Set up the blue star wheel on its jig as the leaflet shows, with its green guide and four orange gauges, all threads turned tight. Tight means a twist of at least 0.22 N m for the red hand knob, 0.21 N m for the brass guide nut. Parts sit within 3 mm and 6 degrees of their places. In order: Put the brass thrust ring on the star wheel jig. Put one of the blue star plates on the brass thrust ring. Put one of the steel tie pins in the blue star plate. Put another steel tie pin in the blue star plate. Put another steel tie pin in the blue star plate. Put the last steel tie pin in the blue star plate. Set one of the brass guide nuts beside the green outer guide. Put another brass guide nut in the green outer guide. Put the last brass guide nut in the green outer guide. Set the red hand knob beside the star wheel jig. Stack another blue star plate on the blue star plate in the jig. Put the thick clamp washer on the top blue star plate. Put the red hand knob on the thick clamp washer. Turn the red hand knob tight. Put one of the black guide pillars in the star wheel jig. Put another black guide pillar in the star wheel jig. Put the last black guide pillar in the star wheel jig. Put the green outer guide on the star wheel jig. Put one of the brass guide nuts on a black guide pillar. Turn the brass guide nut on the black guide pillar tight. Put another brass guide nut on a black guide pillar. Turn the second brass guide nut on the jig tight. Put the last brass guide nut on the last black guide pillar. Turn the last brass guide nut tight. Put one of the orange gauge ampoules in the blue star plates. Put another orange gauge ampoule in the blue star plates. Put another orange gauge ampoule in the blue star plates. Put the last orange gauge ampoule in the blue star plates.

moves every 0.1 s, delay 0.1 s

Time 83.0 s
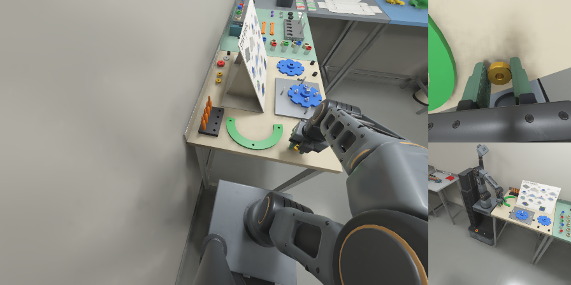C560 R579617310506599510588499453029e542533235 E512560

hold
hold
R500504499499500500500
R500507499
R500508500499500500500
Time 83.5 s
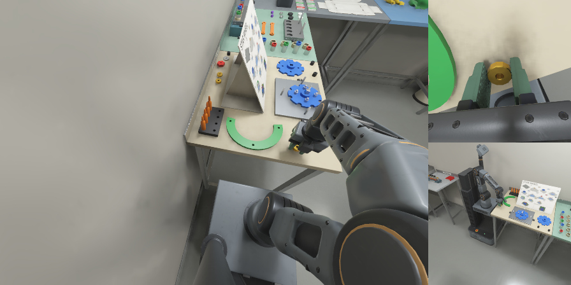C560 R579619310506599509588499453029e543533236 E512560

R500507500
R500505500
hold
hold
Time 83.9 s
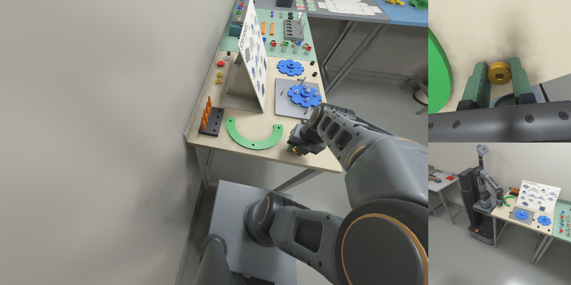C560 R579621310506600508588499453029e544533237 E512560

R500500500500500500510
hold
hold
hold
hold
